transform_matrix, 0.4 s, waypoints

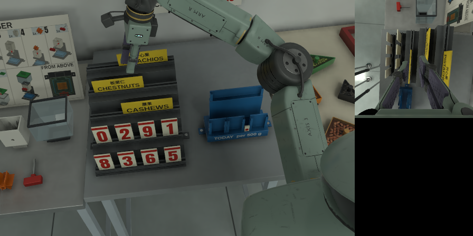R 726 334 293, 0 29 -96, 100 2 0, 24. Base. Camera -4 275 945, 62 -4 -78, -14 -99 -5
matrix: -0.023 1.000 -0.004 0.726 0.957 0.023 0.290 0.334 0.290 0.003 -0.957 0.293; gripper: 0.024
base: 0.000 0.000 0.000

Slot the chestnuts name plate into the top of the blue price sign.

matrix: 0.035 0.999 0.021 0.780 0.932 -0.040 0.359 0.376 0.360 0.007 -0.933 0.254
